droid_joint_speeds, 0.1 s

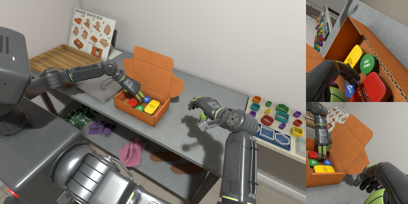R joints 16 82 3 104 119 -62 -31, 441 -347 1057, 19 30 -93, 67 65 35, 49, tips 15 16 124, 21 80 125, 4 81 125, -13 82 121, -27 84 110. L joints 65 25 -64 88 75 -62 -44, 545 8 888, 34 0 -94, 1 100 0, 65, tips 15 -7 125, 23 -87 125, 6 -87 125, -10 -41 66, -22 -39 59. Torso joints 380. Base. Camera -41 -400 1564, 64 32 -70, 49 -87 6

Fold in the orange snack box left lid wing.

[1.43, -0.56, -0.76, -0.03, -0.76, -0.51, 1.20, 0.48, 0.001, 0.030, -0.011, 0.003, -0.030, 0.000, -0.008, -0.018, 0.000, 0.000, -0.041, 0.000, 0.001, -0.041, 0.000, 0.20, 0.02, 0.08, 0.09, 0.12, -0.21, 0.11, 0.33, 0.000, 0.000, 0.000, 0.000, 0.000, 0.000, 0.000, 0.000, 0.000, 0.000, 0.000, 0.000, 0.000, 0.000, 0.000, -0.012, 0.000, 0.000, 0.00]
